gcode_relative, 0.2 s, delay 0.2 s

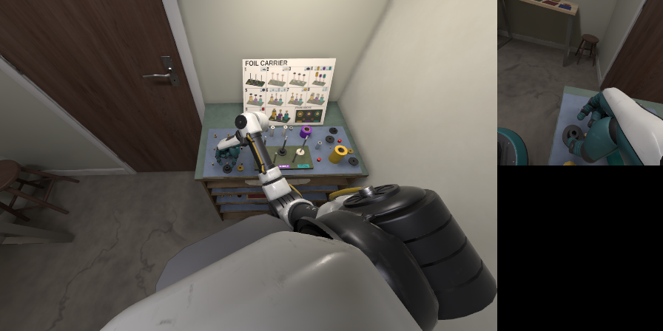R 442 -111 56, -30 24 -93, 62 78 0, 19, tips 15 23 124, 15 71 125, 6 44 74, -10 40 66, -21 39 60. Base. Camera 58 -32 672, 47 -22 -86, -42 -91 0

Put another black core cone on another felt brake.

G91 G1 X-0.8 Y0.4 Z-11.9 A0.0 B0.0 C0.0 S19.5
